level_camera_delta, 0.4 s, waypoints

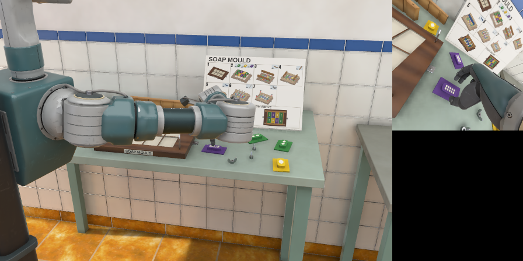R 65 620 1284, 0 100 1, 31 -1 95, 43, tips 15 18 125, 24 76 125, 6 76 125, -10 41 66, -22 39 59. Base. Camera 669, 0 42 91, 100 1 0

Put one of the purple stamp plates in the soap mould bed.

R497521501498499499499t500500500i500500500r500500500l500500500
